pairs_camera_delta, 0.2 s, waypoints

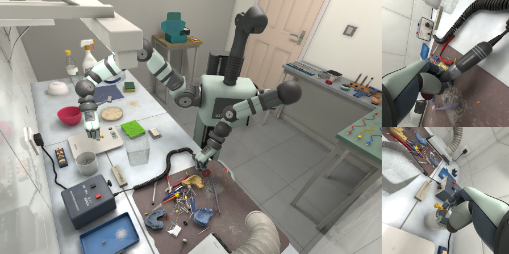R -379 47 822, -10 80 59, 38 57 -72, 0, tips 15 28 90, 16 44 92, 6 37 53, -8 36 47. L 51 188 880, 5 91 41, 88 -23 42, 0, tips 13 -36 104, 20 -44 104, 5 -40 103, -8 -36 47. Base. Camera 728, 11 -77 -62

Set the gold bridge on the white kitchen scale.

R: position x=-27 y=-24 z=+26 rotation rx=-2.5 ry=+9.9 rz=+7.8 thumb thumb_x=+1 thumb_y=+6 thumb_z=-3 index index_x=+1 index_y=-4 index_z=-2 middle middle_x=+0 middle_y=+0 middle_z=+1 ring ring_x=+0 ring_y=+0 ring_z=+0 | L: position x=+0 y=+0 z=+0 rotation rx=+0.1 ry=+0.0 rz=+0.1 thumb thumb_x=-2 thumb_y=-8 thumb_z=-3 index index_x=-1 index_y=+5 index_z=-2 middle middle_x=+0 middle_y=+2 middle_z=-1 ring ring_x=+0 ring_y=+0 ring_z=+0 | base forward=+0 left=+0 turn_left=+0.0
